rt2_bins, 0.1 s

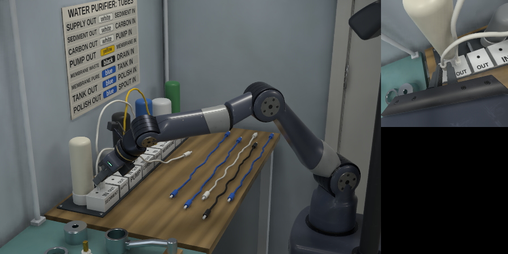R 675 370 899, 68 0 -73, -4 -100 -3, 13. Base. Camera -53 1498 1526, 35 -87 -34, -93 -37 0

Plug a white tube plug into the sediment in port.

0 129 128 128 126 126 130 255 128 128 128
